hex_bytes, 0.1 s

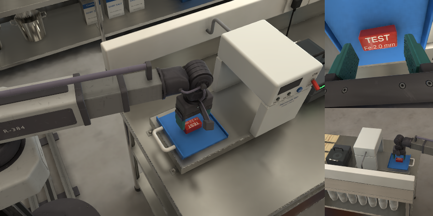R 90 728 556, 0 100 0, -88 0 -47, 74. Camera 838, 0 77 63, 100 0 0

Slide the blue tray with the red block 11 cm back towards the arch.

801842800800800800360
